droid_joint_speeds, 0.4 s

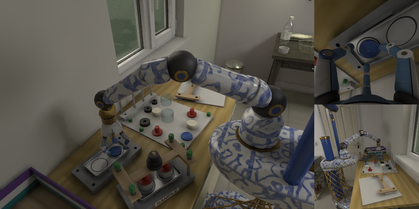R joints -31 58 -16 68 16 56 -5, 601 226 70, 0 0 -100, 94 33 0, 68, tips 0 -42 147, 36 21 146, -36 21 147. Torso joints 592. Base. Camera 103 690 744, 41 -71 -58, -88 -47 -5

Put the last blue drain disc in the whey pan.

[-0.03, -0.49, -0.10, 0.87, 0.06, -0.33, -0.17, 0.52, 0.000, 0.000, 0.000, 0.000, 0.000, 0.000, 0.000, 0.000, 0.000, 0.001, 0.000, 0.000, 0.000]
